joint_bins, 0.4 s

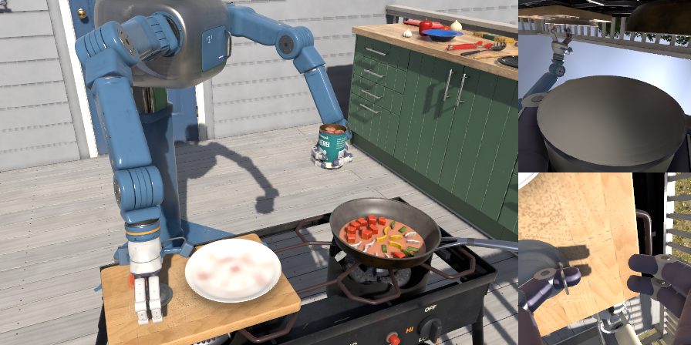R joints 120 67 56 -41 -35 19, 447 -766 807, 17 -24 -95, 55 -78 30, 44, tips 0 -32 130, 12 30 130, -12 29 130. L joints 88 -17 56 111 -78 118, 603 -165 873, 11 -99 2, 99 11 0, 17, tips 0 25 142, 12 -10 142, -12 -9 142. Torso joints 713. Camera 847 -1213 1394, -35 82 -46, 92 39 0

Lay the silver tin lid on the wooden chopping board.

149 140 145 87 127 153 89 128 128 128 128 128 128 128 128 128 128 128 128 128 128 128 4 128 128 128 128 128 128 128 128 128 128
